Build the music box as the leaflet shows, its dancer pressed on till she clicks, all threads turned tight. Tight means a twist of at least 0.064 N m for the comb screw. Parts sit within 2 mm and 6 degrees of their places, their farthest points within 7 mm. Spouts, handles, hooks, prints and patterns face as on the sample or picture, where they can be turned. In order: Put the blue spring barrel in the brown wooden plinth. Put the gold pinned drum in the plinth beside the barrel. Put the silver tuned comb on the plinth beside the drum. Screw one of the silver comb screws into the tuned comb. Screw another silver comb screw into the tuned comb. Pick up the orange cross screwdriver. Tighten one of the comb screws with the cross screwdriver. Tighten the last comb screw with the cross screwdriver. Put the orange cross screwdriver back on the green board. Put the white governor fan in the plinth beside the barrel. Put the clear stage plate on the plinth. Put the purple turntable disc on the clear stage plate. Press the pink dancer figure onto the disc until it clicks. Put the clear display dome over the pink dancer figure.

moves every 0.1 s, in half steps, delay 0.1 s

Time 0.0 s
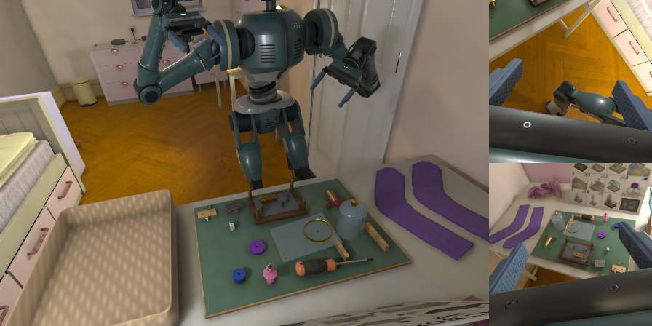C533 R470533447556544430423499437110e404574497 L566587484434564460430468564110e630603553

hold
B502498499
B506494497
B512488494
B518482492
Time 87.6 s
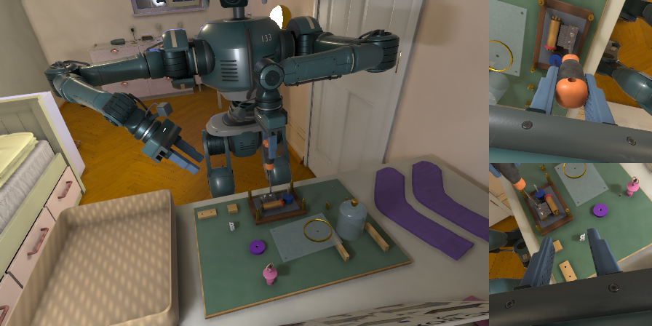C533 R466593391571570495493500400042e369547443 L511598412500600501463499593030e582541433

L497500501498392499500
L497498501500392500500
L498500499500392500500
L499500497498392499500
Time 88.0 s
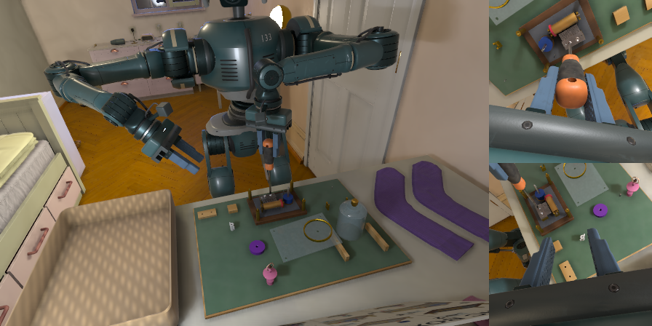C533 R466593391571570495493500400042e369547443 L510598412500600500408500538030e582539433

L498500499498394499500
L498500499500394500500e497488501
L498500499500400500500
L501498498500436500500
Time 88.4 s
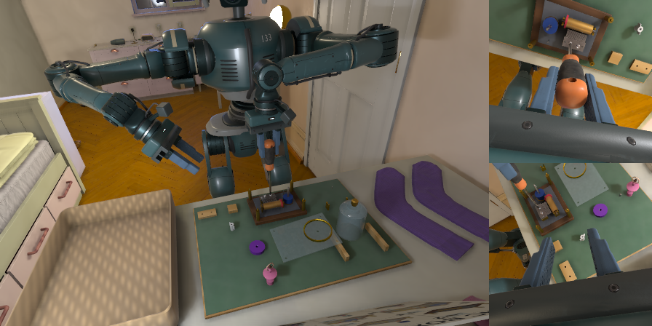C533 R466593391571570495493500400042e369547443 L510598411500600500408500461030e581538433

L500498500500476500500
L500500500
hold
hold
hold
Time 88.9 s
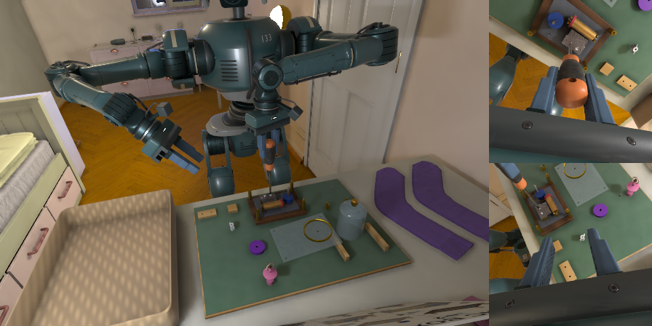C533 R466593391571570495493500400042e369547443 L510598411500600500417500444030e581537433

hold
L502504501
L502506501
L500508500
L500510500500508500500
L499510502500544500500
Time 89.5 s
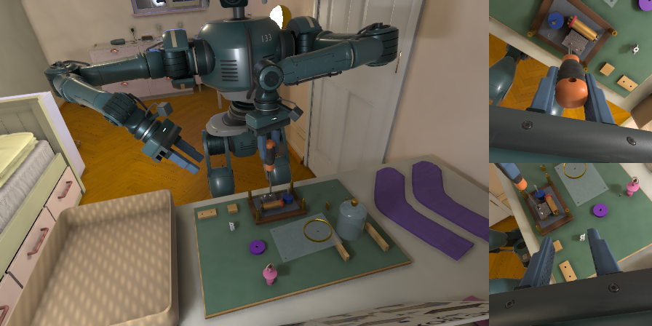C533 R466593392571570495493500400042e369547443 L510598411500600500417500444030e581537433

L501510503500584500500
L502510501500604500500
L502510501502608501500
L502510501502610501500
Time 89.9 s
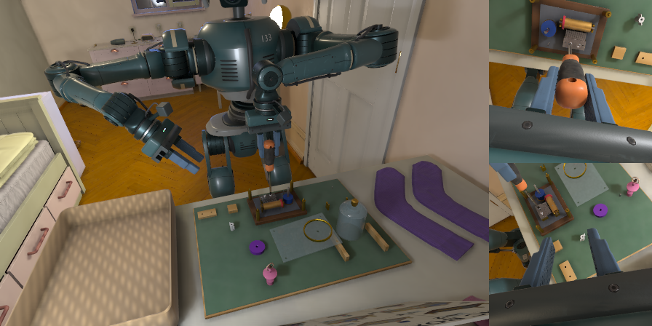C533 R466593392571570495493500400042e369547443 L510599412500600500400500492030e581538433

L502510501502610501500
L502510501502610501500
L502508501502608501500
L502508501502608501500
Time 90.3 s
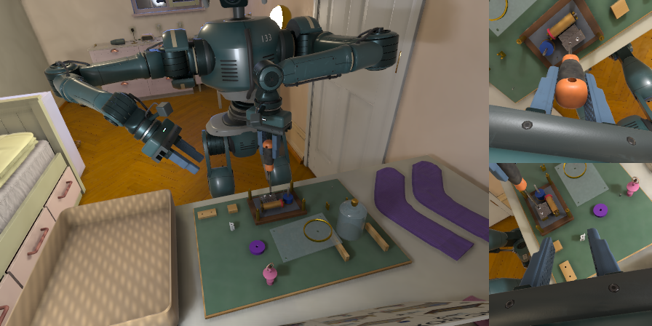C533 R466593392571570495493500400042e369547443 L510599412500600500425500566030e582540433

L503508499502610501500
L503508499502610501500
L503508499500608500500
L500508500500608500500
